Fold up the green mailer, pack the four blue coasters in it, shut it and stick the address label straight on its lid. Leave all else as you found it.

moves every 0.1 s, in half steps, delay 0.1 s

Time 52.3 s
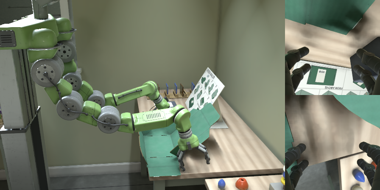C520 R559703555530595500595470501100t518443647i518558646m482558647r482442647e463642545 L541700676553581525457500590088t518552646i518448647m482448647r482551647e433658644

R470504498 L480520478
R466504489499498498500r500499499 L469504471500498500500
R470504478r500497499 L460504466500496500500
R475504469500496500500t500499499 L454504460500494500500
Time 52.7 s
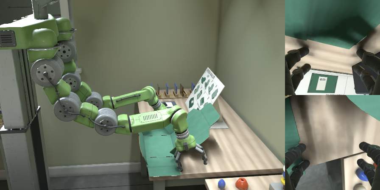C520 R554703554531595500595469502098t518444647i518558646m482558647r482444647e457646544 L537705672553581525456500590088t518552646i518448647m482448647r482551647e427661642

R477504462500494500500t500497499r500497499 L451502455500494500500
R476502460500492500500r500497500 L452502457501494502500
R477502462500492500500 L453502458501494502500
R480502470500494500500r500500501 L458502464t501499501
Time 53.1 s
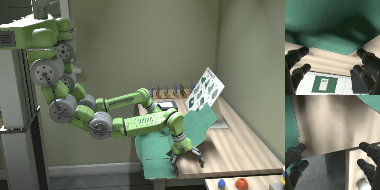C520 R550703547531595502595469505100t518443646i518558646m482558647r482441646e453648541 L528705664552581528453500588088t518553646i518448647m482448647r482551647e418663638

R483502475500496500500r500501500 L465504472498496501500
R487502484t500498500 L478504482t500499500
Rr500501500
hold
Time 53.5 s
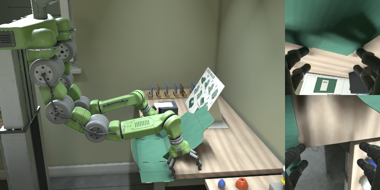C520 R547703543530595503595470507100t518442646i518558646m482558647r482442646e451649539 L522705659551581529450500587088t518552647i518448647m482448647r482551647e414664637

Rt500498501
L497502500t501500500
R504492505 L502492512
R512478511 L507478528
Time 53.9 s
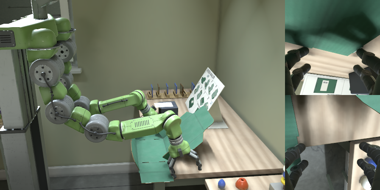C520 R547703543530595502595470507100t519442647i518558646m482558647r482442647e451649539 L522705659551581529451501587088t518552646i518448647m482448647r482551647e413664637

R513450513t500500499 L511450530
R506424508t500501499e515486503 L505424519
R500432503 L501432507
R497464500t500501500 L497466503
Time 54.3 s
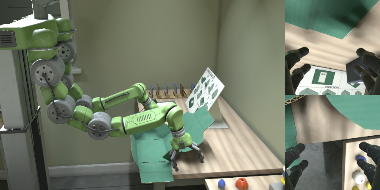C520 R549693545531595502595469507101t519441646i518558646m482558647r482442647e453647540 L524694664551581528451501587088t519552646i518448647m482448647r482551647e417662638

R497492500500498500500
R500500500
hold
hold
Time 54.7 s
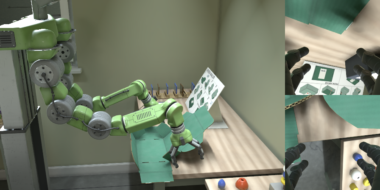C520 R549691545531595502595469508100t519442646i518558646m482558647r482442647e454646540 L524692664551581529451500587088t519552646i518448647m482448647r482551647e418662638

hold
hold
R496498498 L496498501
hold
R499498498
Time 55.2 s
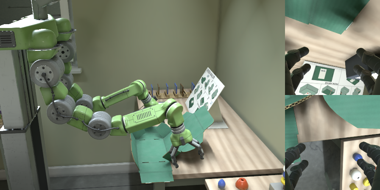C520 R549691545531595502595469508100t519442646i518558646m482558647r482442647e454646540 L524692664551581529451500587088t519552646i518448647m482448647r482551647e418662638

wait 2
R497498500
Rt500497501i500503501m500504501r500497501
Rt500491501i500509501m500509501r500491501
Rt500490501i500513500m500513500r500487500
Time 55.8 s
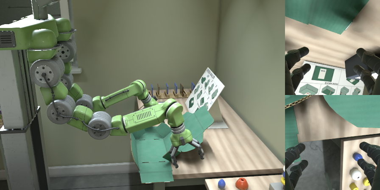C520 R549690544531595502595469508107t519438647i518562647m482562647r482438647e454646540 L524692664551581529451500587088t519552646i518448647m482448647r482551647e418662638

Rt500490500i500512499m500512499r500488499
hold
Rt500495499
hold
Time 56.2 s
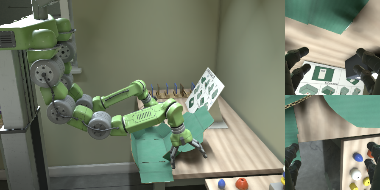C520 R549690544531595502595469508126t519428647i518573646m482574646r482426646e454646540 L524692664551581529451500587088t519552646i518448647m482448647r482551647e418662638

hold
R466494499500494500500t500506500i500495500m500495500r500505500 L493458485
R433490500500486500500t500512500i500489500m500490500r500510500 L488424469501500502500
R413488501500482500500t500512500i500487500m500488500r500512500 L483420447498508507500
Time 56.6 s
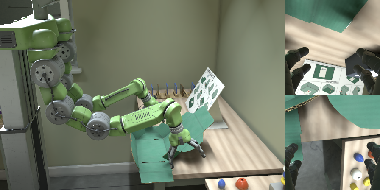C520 R545690545531595503595469511125t519430647i518571646m482571647r482429647e452647540 L523687663551581529451500587088t519552646i518448647m482448647r482551647e418662638

R415486500500480500500t500509500i500488500m500488500r500512500 L481446428495516517500
R416488501500480500500t500506500i500488500m500488500r500512500 L481474410493524523500
R419490501500482503500t500505500i500487500m500488500r500512500 L482494399491528530500
R420490506500484503500t500505500i500487500m500488500r500512500 L481506394490530532500
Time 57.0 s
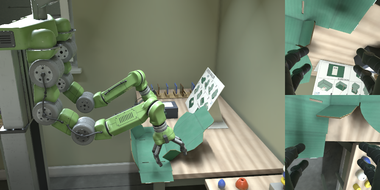C520 R526687545530595508592469525094t519443647i518553646m482554647r482446647e434653539 L519679645542589519464497593088t519552646i518448647m482448647r482551647e423657635

R421490507501486502500t500506499i500488495m500488497r500512497 L482506391488532533500
R422494512t500507500i500488490m500488493r500512493 L479508391488532533500
R423494513t500508500i500487485m500487487r500513487 L481510397490530532500
R426494516t500509498i500492491m500489487r500511487 L485528417490524526500
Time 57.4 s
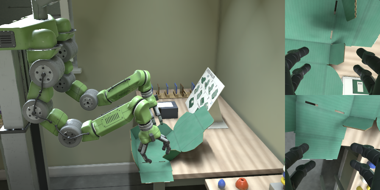C520 R511686547530595510590469530069t518451647i518536637m482538640r482462640e420654538 L515681623524597506485498599088t519552646i518448647m482448647r482551647e430651631

R429496517t500510494i500496493m500496493r500504493 L490548444494516521500
R430498518t500510491i500498498m500497496r500503496 L495568468496506514500
R433498519t500510488i500499498e443506497 L499576483498502510500e503508497
R444506520t500509493i500497499m500497498r500503498 L500578490498500507500
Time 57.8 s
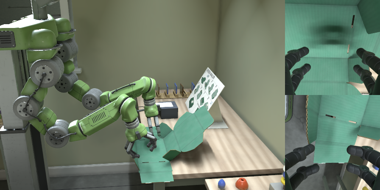C520 R497685551530595510590469530051t518464638i518531631m482532632r482468632e407655538 L513694614512599501492500600088t519552646i518448647m482448647r482551647e433651629

R457514520t500508500i500489496m500489495r500511495 L499572493498500504500
R470522520t500498502i500500499m500500499r500500499 L499558496
R478524518t500500496i500502501 L499540498500500500500
R485526517t500498495i500506502 L500530500
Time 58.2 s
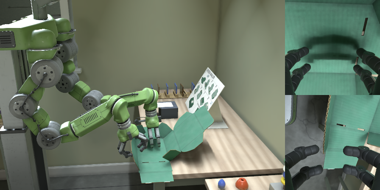C520 R490689555529595510590469530044t518468636i518528630m482528629r482472629e400656537 L513706613510600501492500600088t519552646i518448647m482448647r482551647e432653629

R487530516t500501495i500503501m500503501r500497501 L498528501
R491532515 L494522502
R497532513 L494522502
R505534509e499502498 Lt499500501e496520501
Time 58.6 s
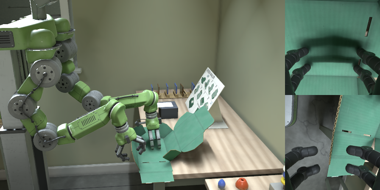C520 R488695557529595510590469530046t518469631i518531631m482531630r482469630e398657536 L514707613511599500492501600089t519552646i518448646m482448647r482551647e433653629

R508534507
R508534504 Lt499499501
R508530504
R504520502
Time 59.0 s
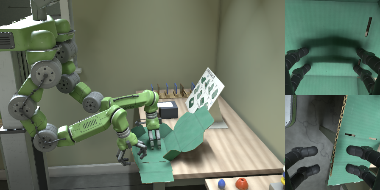C520 R490702558529595510590469530046t518469631i518531631m482531630r482469630e398658536 L514707613510599500491500600089t519552647i518448646m482448647r482551647e433655629

Li500501502
hold
R501500502
hold
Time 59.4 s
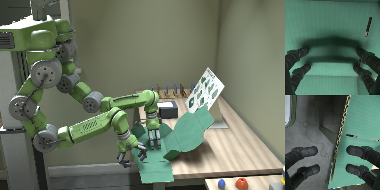C520 R490703558529595510590469530046t518469631i518531631m482531630r482469630e398658536 L514707613510599500491501600088t518552647i518448646m482448647r482551647e433655629

hold
R503502500
R506502501
hold
R504500502
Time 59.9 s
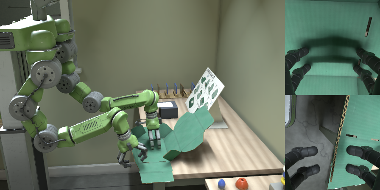C520 R490703558529595510590469530046t518469631i518531631m482531630r482469630e398659536 L514707613510599500491501600088t518552647i518448646m482448647r482551647e433655629

Lt499498500
hold
R507502497498498501500
R525504483497496500500
R545506474499494498500 Lt500498501
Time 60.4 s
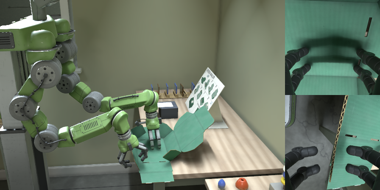C520 R491703558529595510590469531046t518469631i518531631m482531630r482469630e399659536 L514707613510599500491501600088t518552646i518448646m482448647r482551647e433655629

R555502476499488498500
R556494490496480498500
R554486510495472497500
R553480527495466497500
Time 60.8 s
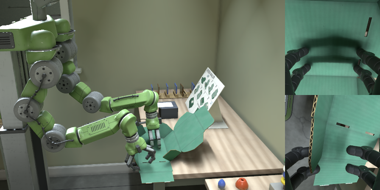C520 R502703554529595511586469541047t518469631i518531631m482531630r482469630e411659538 L514707613510599500491501600088t519552647i518448647m482448647r482551647e433655629

R546478540495460497500t500501500
R537482542495462497500
R520490528496478498500
hold
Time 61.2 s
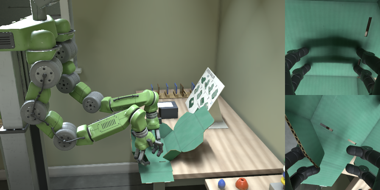C520 R510700561528595515573469561047t518468631i518531631m482531630r482469630e418658540 L514707613510599500491501600088t519552647i518448647m482448647r482551647e433655629

hold
hold
R499494518499488498500t500502499 Lt499498501i500502502
R497490538497476497500
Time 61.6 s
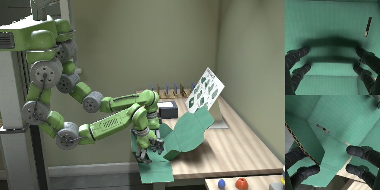C520 R510699562528595515571469564047t518468631i518531631m482531630r482469630e420658540 L514707613510600500491501600088t519552647i518448647m482448647r482551647e433655629

R495488548497468497500 Li500502501
R492490545497468497500
R490492544499470498500 Lt499498500
R485494545499472498500
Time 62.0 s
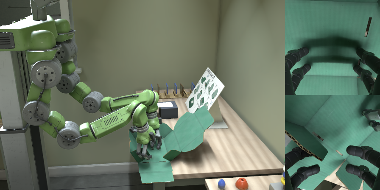C520 R509697571526595519554469578046t518469630i518531631m482531630r482469630e421658542 L514707613510600500491501600088t518552647i518448647m482448647r482551647e433655629

R483496542500482500500
R482500538500490500500
R488500523
R497500505
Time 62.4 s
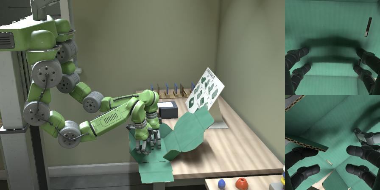C520 R505696579525595521544469584045t518470630i518531631m482531630r482469630e420658542 L514707613510600500491501600088t518552647i518448646m482448647r482551647e433655629

R513494481
R527488460501502502500t500500501
R531480449501512502500t500499501
R524474447500524500500
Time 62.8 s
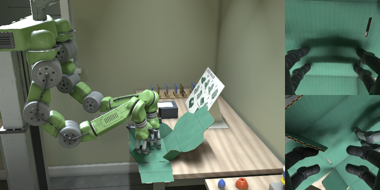C520 R507695576524595522545469584045t518470630i518531631m482531630r482469630e421657542 L514707613510600500491501600088t518552647i518448646m482448647r482551647e433655629

R515466449500540500500
R509464451500550500500
R505474468498536501500
hold
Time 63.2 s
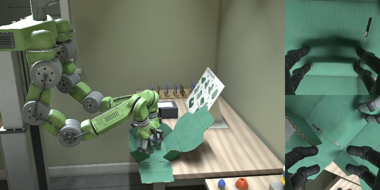C520 R511688565529594516564469570046t518469631i518531631m482531630r482469630e422655541 L514707613510600500491501600088t518552647i518448646m482448647r482551647e433655629

hold
R501502502499500498500
hold
Lt500497501i500503502
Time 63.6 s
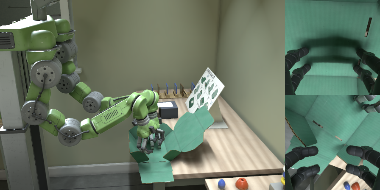C520 R511687563530594513569469566046t518469631i518531631m482531630r482469630e422655541 L514707613510600500491501600088t518552647i518448646m482448647r482551647e433655629

R506500501505506503500
R525502495525538515500
R546504486547572529500
R556504483560592536500 Lt500498500i500503501
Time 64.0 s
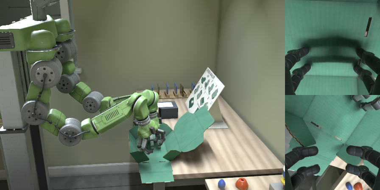C520 R514687563526595519581468550046t518469631i518531631m482531630r482469630e428652540 L514707613510599500491501600088t518552647i518448647m482448647r482551647e433655629

R557504482563596536500
R556504483563596536500
R554504484563596536500
R553504486563596536500
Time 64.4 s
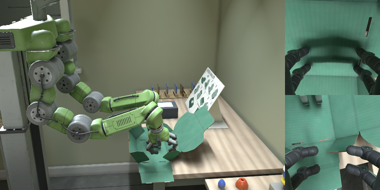C520 R526688560523587544596487476046t518469631i518531631m482531630r482469630e436647536 L514707613510600500492501600088t519552646i518448647m482448647r482551647e433655629

R554506487563596536500
R558504489563590534500
R563502492561578528500
R578496501558546512500
